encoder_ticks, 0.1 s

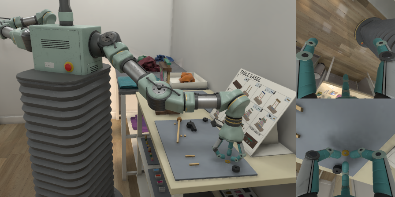R joints 130 134 -100 58 94 -113 29, -79 -776 25, 0 0 -100, 41 -91 0, 25, tips 0 -21 133, 18 10 133, -18 10 132. L joints 106 76 -86 132 -119 128 -78, 322 350 281, -1 0 -100, 0 -100 0, 142, tips 0 82 146, 72 -41 146, -72 -41 146. Torso joints 392. Base. Camera -999 -752 571, 89 30 -33, 33 -94 2
3522,3568,914,2713,3120,759,2382,25,0,-21,133,18,10,133,-18,10,132,3257,2911,1071,3546,693,3505,1161,142,0,82,146,72,-41,146,-72,-41,146,392,0,0,2048

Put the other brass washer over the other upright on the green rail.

3548,3572,891,2689,3087,796,2350,25,0,-21,133,18,10,133,-18,10,132,3257,2911,1071,3546,693,3505,1160,142,0,83,147,71,-41,146,-72,-41,146,392,0,0,2048
